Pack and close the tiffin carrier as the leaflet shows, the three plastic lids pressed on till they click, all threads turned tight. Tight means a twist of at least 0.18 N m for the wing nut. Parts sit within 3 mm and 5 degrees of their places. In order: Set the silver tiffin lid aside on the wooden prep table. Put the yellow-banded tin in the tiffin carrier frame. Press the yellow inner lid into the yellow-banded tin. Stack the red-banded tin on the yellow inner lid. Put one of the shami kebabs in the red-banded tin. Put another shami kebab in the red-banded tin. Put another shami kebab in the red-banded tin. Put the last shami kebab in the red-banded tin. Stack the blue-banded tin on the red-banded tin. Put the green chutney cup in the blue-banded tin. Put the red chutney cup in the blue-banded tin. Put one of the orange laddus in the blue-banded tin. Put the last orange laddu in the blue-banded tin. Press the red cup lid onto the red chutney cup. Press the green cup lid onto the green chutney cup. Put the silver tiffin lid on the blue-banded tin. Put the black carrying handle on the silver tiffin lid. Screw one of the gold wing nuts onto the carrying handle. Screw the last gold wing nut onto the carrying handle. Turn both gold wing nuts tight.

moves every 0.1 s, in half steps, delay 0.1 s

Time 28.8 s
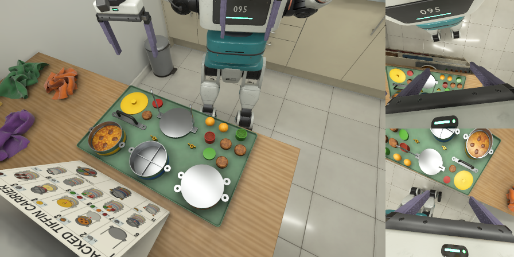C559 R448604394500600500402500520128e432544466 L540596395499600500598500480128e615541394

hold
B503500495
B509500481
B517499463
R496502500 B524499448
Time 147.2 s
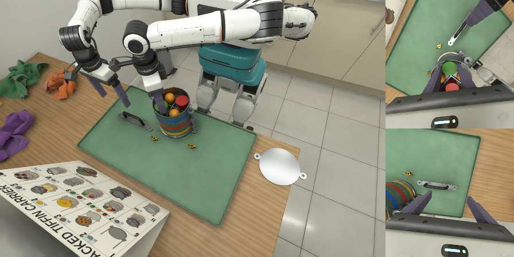C559 R418639372500600500412500548114e412582447 L467632356500600500469500595047e542564361

hold
hold
hold
hold
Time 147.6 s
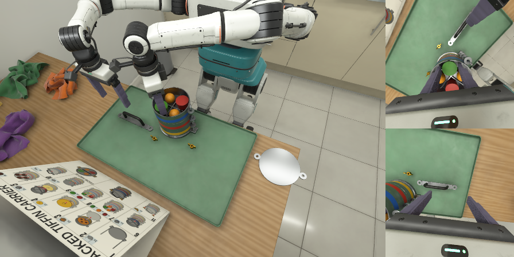C559 R418639372500600500412500548114e412582447 L467633356500600500469500595052e542564361

hold
L500490500
L500480500
L498476500
L498482500
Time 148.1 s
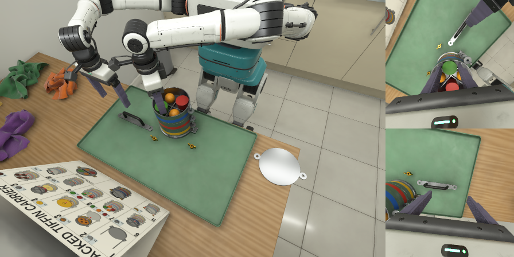C559 R418639372500600500412500548114e412582447 L467631356500600500469500595052e542564362

L498490500
hold
hold
L500500500500500500472
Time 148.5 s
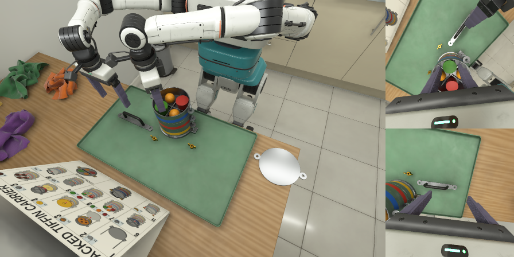C559 R418639372500600500412500548114e412582447 L466628356500600500469500595052e541563362

hold
hold
hold
hold
hold
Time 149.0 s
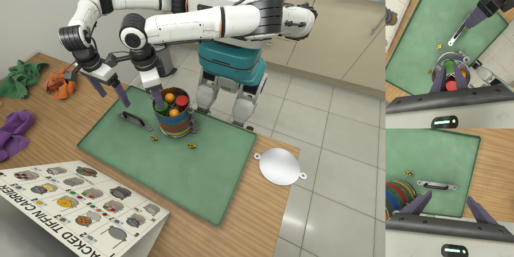C559 R418639372500600500412500548114e412582447 L466628356500600500469500595024e541563362

L500502500
L500508500
L500516500
L500520498
L500520498
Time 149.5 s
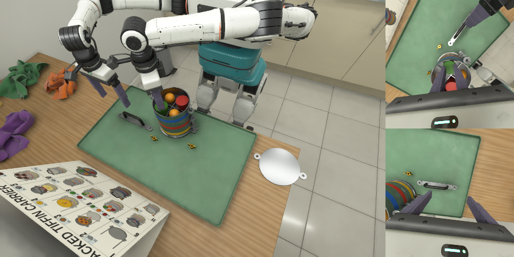C559 R418639372500600500412500548114e412582447 L466630356500600500469500595024e541564362

L500518500
L500526500
R498502498 L500532500
L500536498
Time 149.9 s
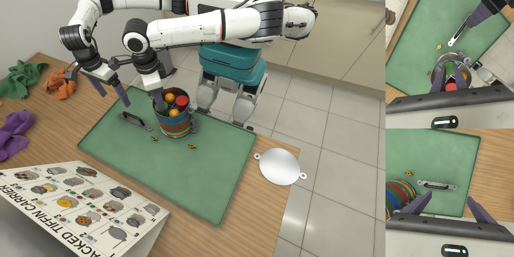C559 R418639373500600500412500548114e412582447 L466631356499600500469500595024e542564361

L500538498
L500536498
L500528498
L500516500
L500506500
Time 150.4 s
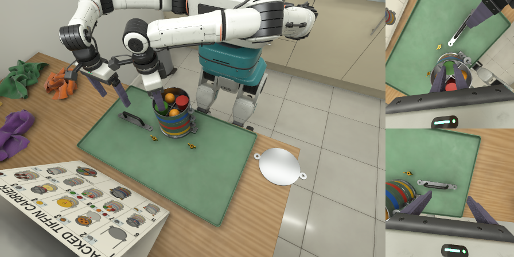C559 R418639373500600500412500548114e412582447 L466631356499600500469500595024e542564361

L500498498
L500496498
L500496500
hold
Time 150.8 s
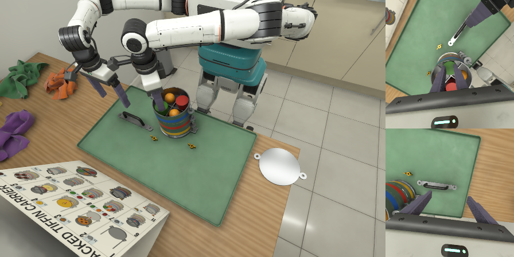C559 R418639372500600500412500548114e412582447 L466631356500600500469500595024e541564362

hold
L500484500
L502466498
L510438494500502500500
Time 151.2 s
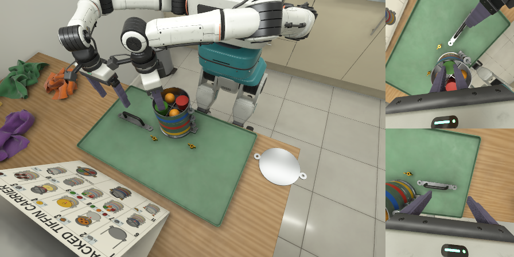C559 R418639372500600500412500548114e412582447 L467629356500600500469500595024e541564362

L526422489500506502512
L553434475500510504500e559456482
L579464462500514504500
L595498453500518506500
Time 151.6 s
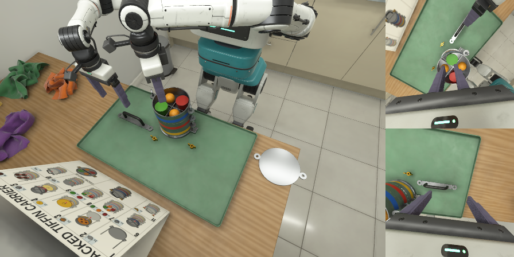C559 R418639372500600500412500548114e412582447 L472615353498600500473500596036e548557361

L603522449498520508500
L607534449498520506500
L607536451500520506500
L607538451502522506500e619526469
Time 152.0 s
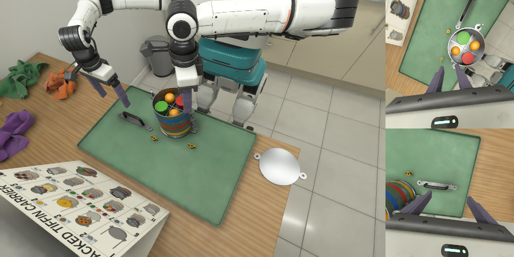C559 R418639372500600500412500548114e412582447 L494618342493600498487501599036e574555349

L607538449502522506500
L607536451500520506500
L607536451500520506500
L607536451502520506500
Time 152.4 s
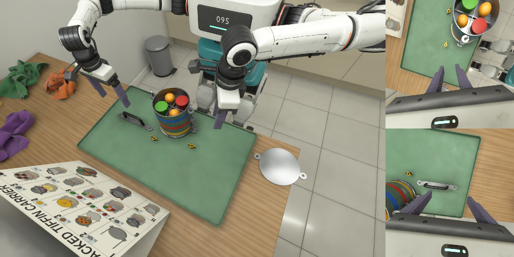C559 R418639372500600500412500548114e412582447 L518626332487599500503500600036e601562344

L607536451502520506500e598546513
L605538451502520506500e589544520
L605536451502520506500e581546524
L607536451502520504500
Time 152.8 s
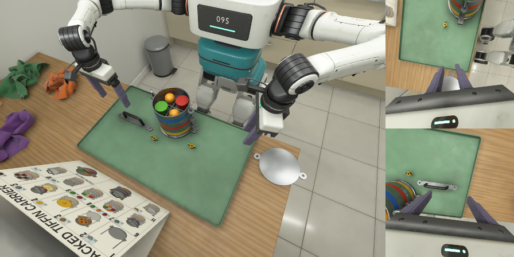C559 R418639372500600500412500548114e412582447 L541634321481598504518500598036e623573346

L607536451502520506500
L607536451502520506500
L607536451502520506500
L605538453502522504500
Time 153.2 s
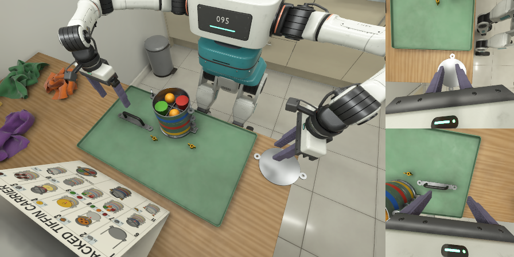C559 R418639372500600500412500548114e412582447 L564642310477597508533500594036e637584352

L599544455502520504500
L577556464502516504500e508514504
L553564475500510502500e504510502
L526556487498506500500
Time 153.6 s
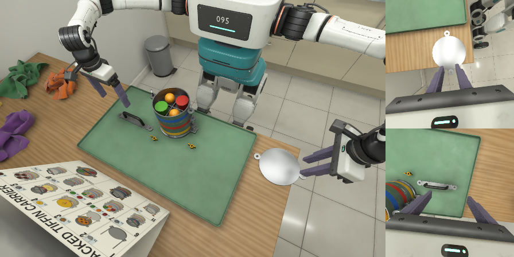C559 R418639372500600500412500548114e412582447 L585652301474596514546499589036e642589355

L510540494
L502522498
hold
L498500500500500500500
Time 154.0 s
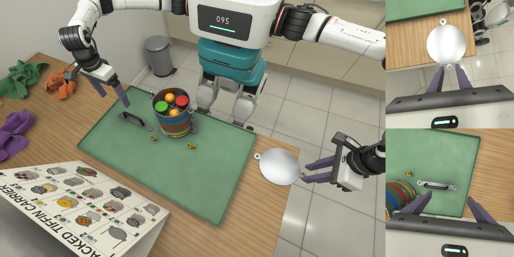C559 R418639372500600500412500548114e412582447 L589661299474596514548500588036e642591355

hold
L500502500
L500512500
L498524500
L498532498
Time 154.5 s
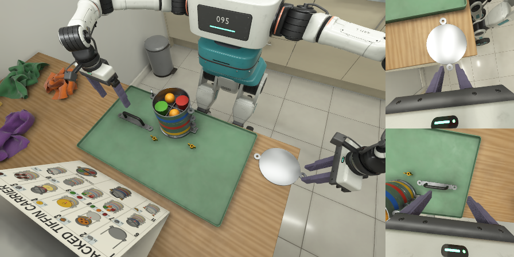C559 R418639372500600500412500548114e412582447 L589662299474596514548500588036e642591355

L500532498
L498522502
L494508504
hold
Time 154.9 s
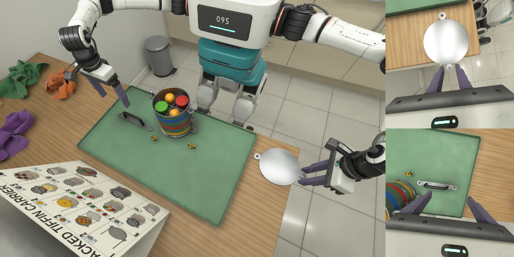C559 R418639372500600500412500548114e412582447 L588668299474596514548500588036e641592354

hold
hold
L500500500500500500464
hold
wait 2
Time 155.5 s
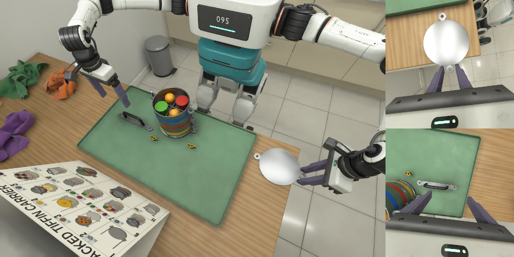C559 R418639372500600500412500548114e412582447 L588668299474596514548500588036e641592354

hold
hold
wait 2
L500484500
L500462500
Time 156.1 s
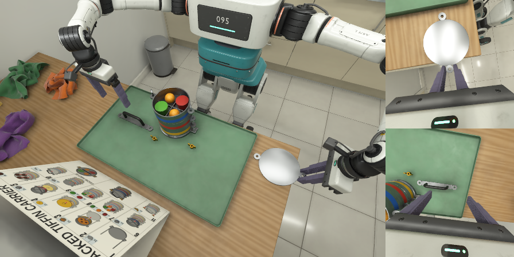C559 R418639372500600500412500548114e412582447 L588668299474596514548500588024e641592354

L498426500
L498394502
L490376506e496466502
L476374511
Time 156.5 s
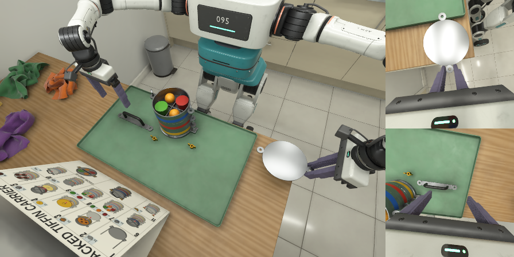C559 R418639372500600500412500548114e412582447 L588654299474596514548500588024e642590355

L449388527
L423408542
L401434553
L386456559e466468483
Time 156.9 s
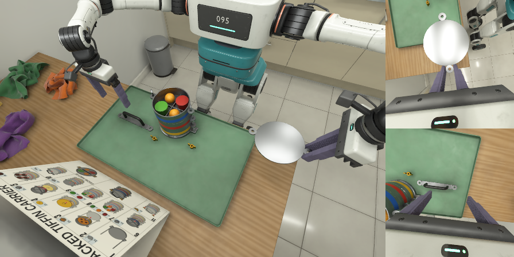C559 R418639372500600500412500548114e412582447 L575628306475596514548500588024e639582354

L382470561e458464481
L382472563e452464481
L382472563e445464479
L382472563e437464478
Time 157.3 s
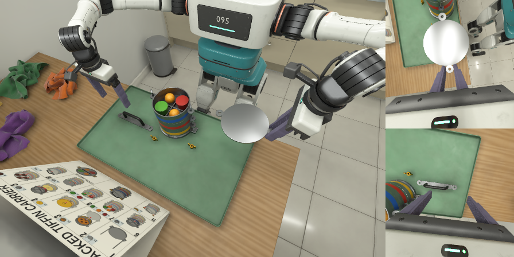C559 R418639372500600500412500548114e412582447 L549621320475596514548500588024e630574350

L380472561e428460482
L380472561
L380470561
L382472563
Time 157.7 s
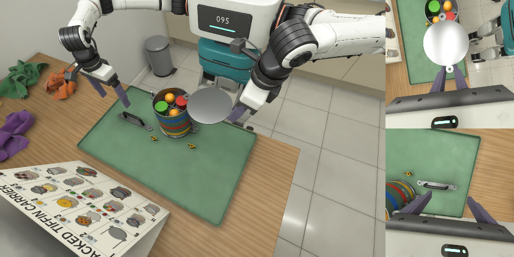C559 R418639372500600500412500548114e412582447 L524615333475596514548500588024e613566345

L384476561e406464501
L390486557e408468508
L413516546
L439544532
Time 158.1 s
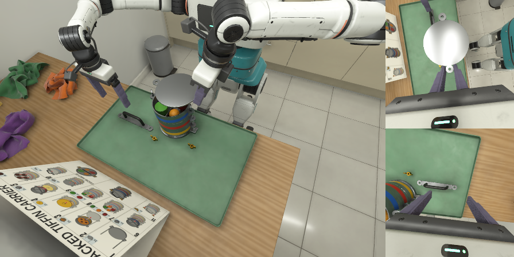C559 R418639372500600500412500548114e412582447 L499611346475596514548500588024e592558345

L470552515
L490542504
L500524500
hold
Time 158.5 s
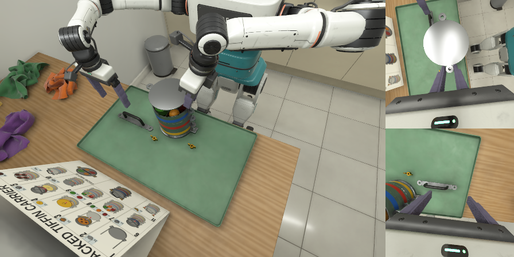C559 R418639372500600500412500548114e412582447 L493621350475596515548500588024e585560344

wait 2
L500500500
L500504500
L500508500
L500510500500498500500
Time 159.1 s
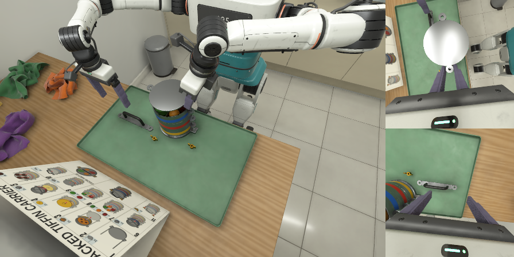C559 R418639372500600500412500548114e412582447 L493621349474596514548500588024e586561344

L500510500
L500510500
L500510500
L500510500
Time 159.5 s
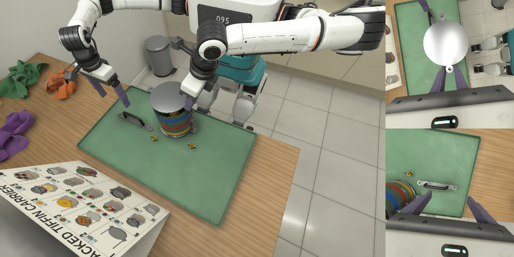C559 R418639372500600500412500548114e412582447 L493623349474596514547500588024e586562343

L500510500500500502500
L500510500
L500510500
L500510500
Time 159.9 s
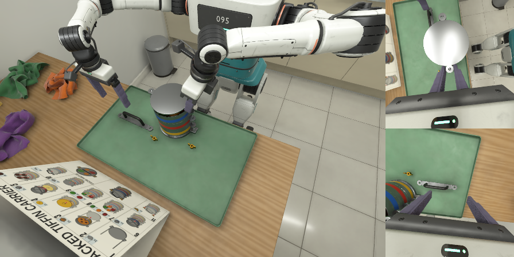C559 R418639372500600500412500548114e412582447 L493626349474596514547500588024e586563343

L500510500
L500510500
L500510500
L500508500
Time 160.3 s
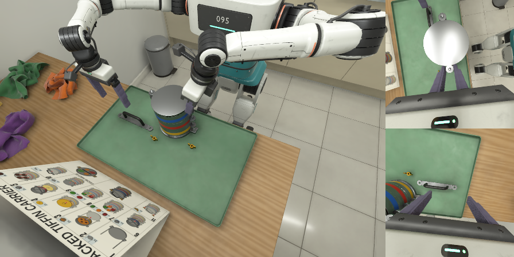C559 R418639372500600500412500548114e412582447 L493628349474596514548500588024e586563342

L500506500500500500510
L500504500500500500509
hold
hold
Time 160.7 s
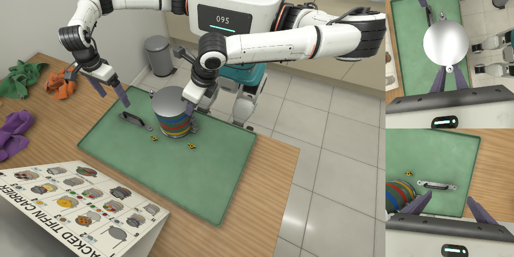C559 R418639372500600500412500548114e412582447 L493630349474595514547500588034e586564342

hold
hold
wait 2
R506504494 L506490498
R516512488 L510476494
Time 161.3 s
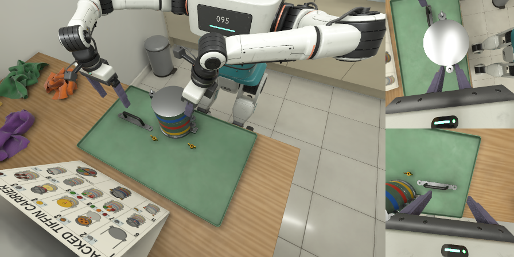C559 R418639372500600500412500548114e412582447 L493630349474596514547500588033e586564342

R531522477 L508454496e506478510
R543530469 L502440498
R547534465 L504448494500500498500
R545534467 L512472484498500496493
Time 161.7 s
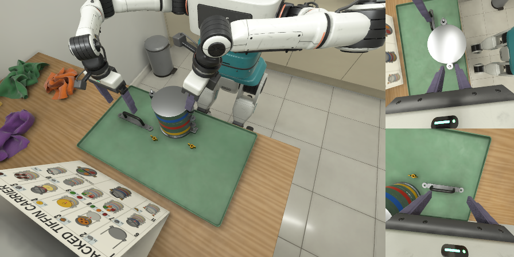C559 R425645367500600500412500548114e413583442 L495620349474596514547500588033e587560344

R529530479 L523508469496502492500
R512524492 L535538453494502488500
R502514498 L546562439492502486500
L554574429490504484500
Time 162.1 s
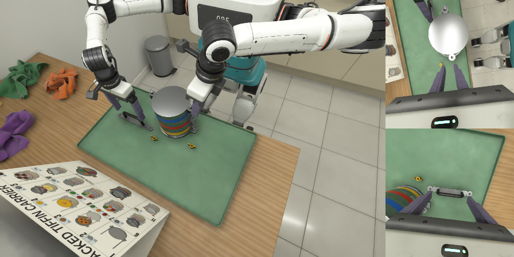C559 R431650363500600500412500548114e415585437 L500621342479597512548500588026e588561344

L558578424488504482500e506522490
L558576424488504482500e502520492
L554570431490504482500
L548562439490502486500
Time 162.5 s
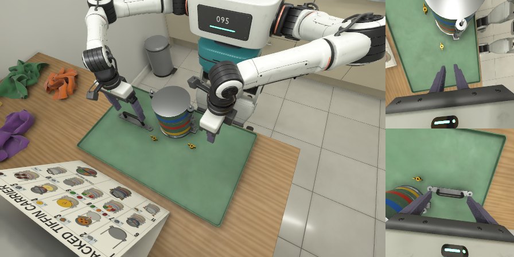C559 R431651363500600500412500548114e415586437 L513640325494600504551499586026e590566341

L529550461492500492500
L512534482496500496500
L504518496
hold
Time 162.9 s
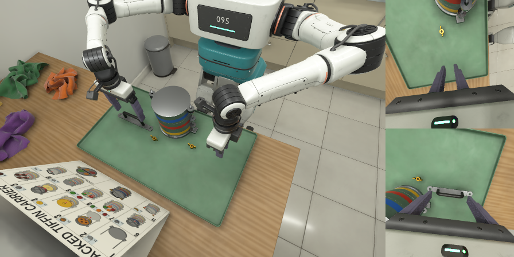C559 R431651363500600500412500548114e415586437 L519649317500600500552500586026e590571339

hold
hold
R500508500500498500500
R498516500
R498526500
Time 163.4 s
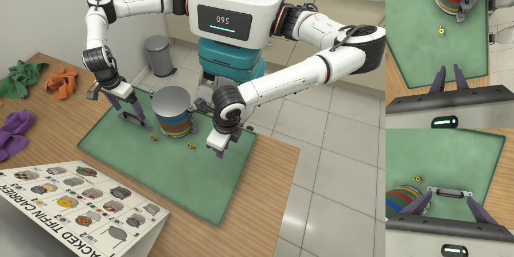C559 R431651363500600500412500547114e415586437 L519650317500600500552500586026e590571339

R498532498
R498528500
R500518500
hold
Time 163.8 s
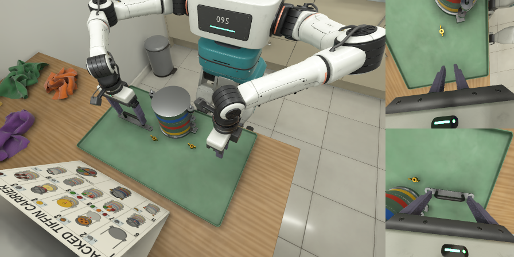C559 R430657363500600500412500547114e414588437 L519649317500600500552500586026e590571339

hold
R500500500500500500460
R500500500500500500460
R500500500500500500460
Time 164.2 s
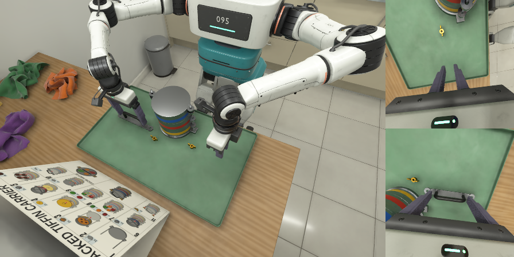C559 R430658363500600500412500547114e414589437 L519649317500600500552500586026e590571339

R500500500500500500460
R500500500500500500490
R500500500500500500490
R500500500500500500490
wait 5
R500482500e502486498
R500460500e502476504
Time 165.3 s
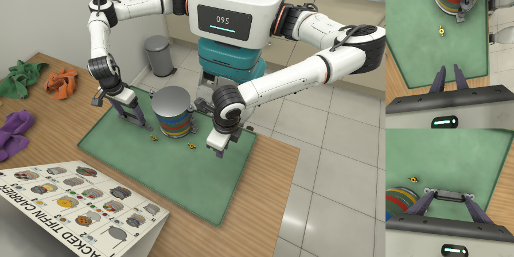C559 R430658363500600500412500547100e414589437 L519649317500600500552500586026e590571339

R500426498e506466500
R500398498e510458498
R500376498e514450496
R504370500e520444493
